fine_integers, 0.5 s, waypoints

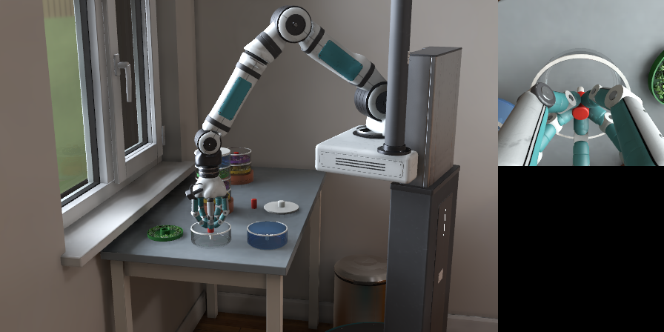R 432 363 59, 0 0 -100, 61 -79 0, 12, tips 0 -14 144, 13 -4 144, 8 11 145, -8 12 144, -14 -4 145. Base. Camera -600 1783 713, 51 -82 -26, -85 -53 -1
43236,36285,5873,29684,10202,-48,1158,0,-1381,14412,1271,-409,14400,797,1086,14463,-812,1151,14421,-1353,-436,14455,0,0,0

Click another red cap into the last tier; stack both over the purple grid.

43201,36195,2507,29697,10207,-12,2510,0,1280,12335,-2192,754,11154,-1527,-2054,10948,1340,-1871,11105,2338,672,10963,-5,4,0
